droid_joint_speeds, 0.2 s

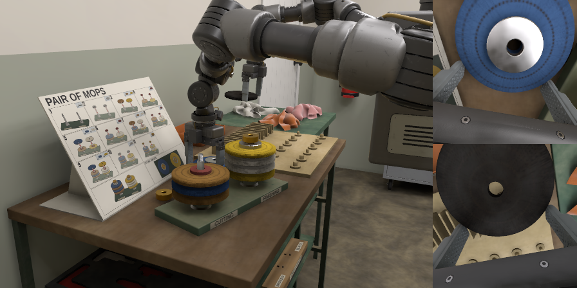R joints 119 41 -132 70 -73 24 -59, 608 -481 165, 8 -3 -100, -9 -100 2, 107. L joints 101 -10 -123 67 -61 24 -117, 573 -14 34, 0 1 -100, -96 28 0, 106. Torso joints 715. Camera 93 913 405, 41 -87 -28, -90 -43 0

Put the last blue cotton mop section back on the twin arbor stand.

[-0.01, -0.01, 0.00, -0.02, 0.00, 0.01, -0.01, 0.12, 0.00, 0.00, 0.00, 0.01, 0.00, 0.00, 0.00, 0.13, 0.000]
